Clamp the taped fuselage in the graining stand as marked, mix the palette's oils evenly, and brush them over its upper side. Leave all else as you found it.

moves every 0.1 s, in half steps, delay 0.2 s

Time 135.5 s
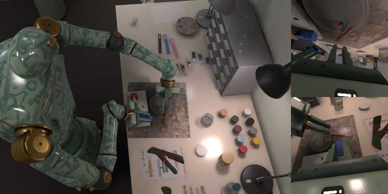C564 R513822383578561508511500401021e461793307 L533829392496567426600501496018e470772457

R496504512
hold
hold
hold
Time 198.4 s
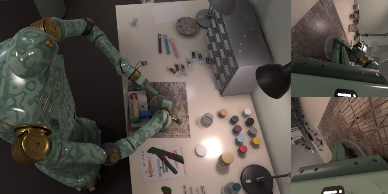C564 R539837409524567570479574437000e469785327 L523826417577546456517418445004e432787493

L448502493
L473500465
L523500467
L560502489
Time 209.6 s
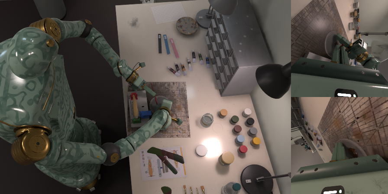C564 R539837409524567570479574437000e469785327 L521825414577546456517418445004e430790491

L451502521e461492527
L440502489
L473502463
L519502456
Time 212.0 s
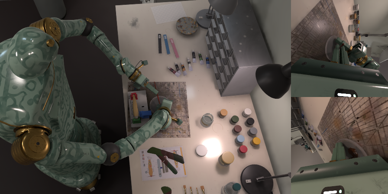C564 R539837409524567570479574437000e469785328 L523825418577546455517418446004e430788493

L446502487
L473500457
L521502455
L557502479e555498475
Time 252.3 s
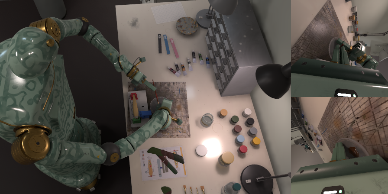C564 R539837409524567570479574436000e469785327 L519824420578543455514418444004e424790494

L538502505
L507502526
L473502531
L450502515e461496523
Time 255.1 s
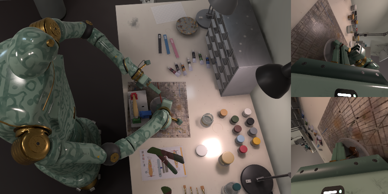C564 R539837409524567570479574437000e469785328 L526824417578544455514418445004e430790490

L452502491
L489502474
L531502469
L550502487
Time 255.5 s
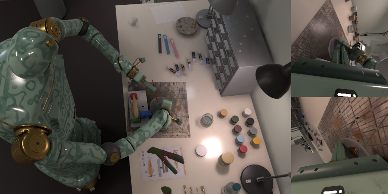C564 R539837409524567570479574436000e469785328 L518824420578543456514418444004e423790494

L542502509
L507502530
L473502535
L470502519
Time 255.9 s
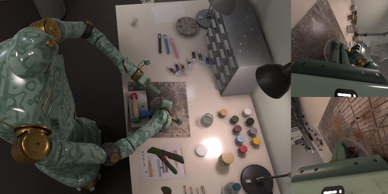C564 R539837409524567570479574437000e469785328 L526824417578544455514418445004e430790490

L486502502
hold
L498502496
hold
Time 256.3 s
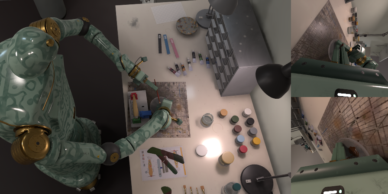C564 R539837409524567570479574436000e469785328 L522824422578543455514418444004e425789494

hold
hold
L498486502
L494466504
L474448511500502500500e493464536
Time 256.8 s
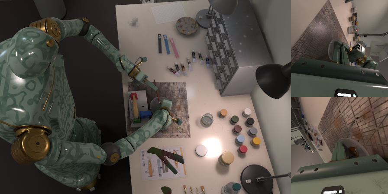C564 R539837409524567570479574436000e469785328 L522824421578543456514418444004e425790493

L450440517500504500500e477454549
L430446514500506500500
L418456502500506502500
L410476484498506502500
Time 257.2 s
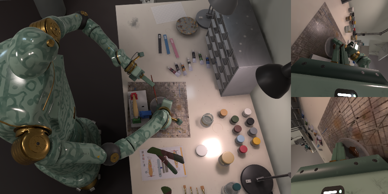C564 R539837409524567570479574437000e469785327 L515814424577544455514418444004e423783500

L411494466498506500500
L435504450500504500500
L467510439e499546466
L487512444
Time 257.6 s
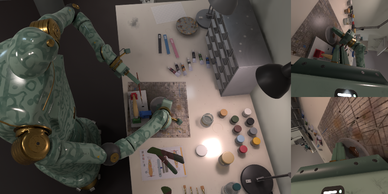C564 R539837409524567570479574437000e469785327 L496808421575545451512418444004e412779506

L497508458
L499504476500502500500
hold
hold
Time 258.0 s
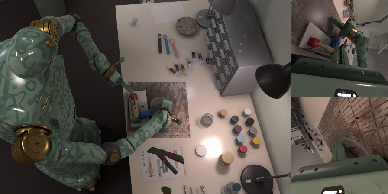C564 R539837409524567570479574437000e469785328 L491810409575545451512418443004e413789498

hold
hold
L504512498
L506522496
L504520498
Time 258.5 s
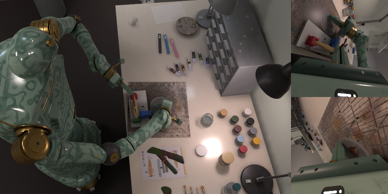C564 R539837409524567570479574437000e469785328 L491810408574545450511418443004e413789497

L502510504
L500508510
L500506514
L498504520
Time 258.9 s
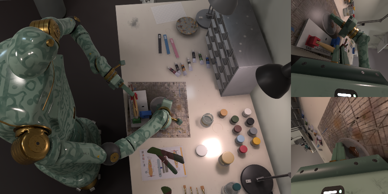C564 R539837409524567570479574436000e469785328 L492813408574544449510418444004e412790497

L499502526
L499502526
L499504528
L499504528
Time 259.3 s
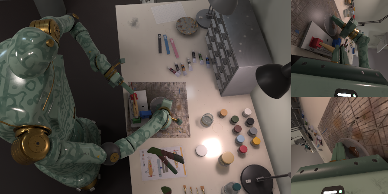C564 R539837409524567570479574437000e469785328 L492813411574544449511417445004e411788499

L497504528
L499504526
L499504526
L497504528
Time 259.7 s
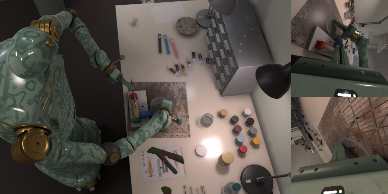C564 R539837409524567570479574437000e469785328 L491813417574544449510417445004e408783503

L497504528
L499506526
L499506526
L497506528e496472516
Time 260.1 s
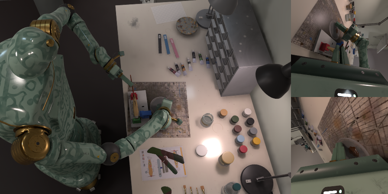C564 R539837409524567570479574437000e469785328 L490813422574544449511417445004e406779507

L497506528
L497506526
L497508526
L497508528
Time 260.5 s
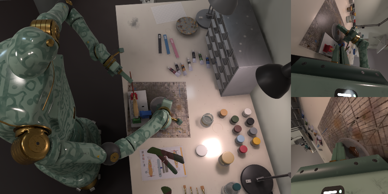C564 R539837409524567570479574437000e469785328 L490814427574543449510417445004e404774510

L497506528
L498498520
L500490506
L501482472
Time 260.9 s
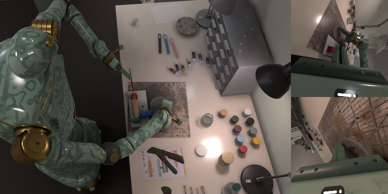C564 R539837409524567570479574437000e469785328 L489814432574543449510417445004e402770512

L503482440
L506488422
L508494420
L510502422e537572445
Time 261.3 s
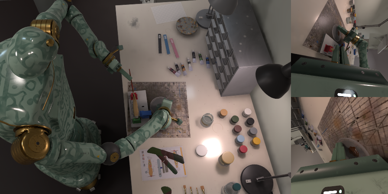C564 R539837409524567570479574436000e469785328 L489811427574545450511419443004e405773510

L510510428e533564445
L507512454e519542462
L502512482e504516484
L500510500
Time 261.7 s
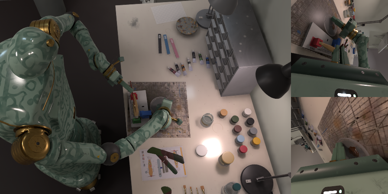C564 R539837409524567570479574437000e469785328 L491812410574545450511418443004e412788499

L500508506
L500508510
L500504514
L499502522
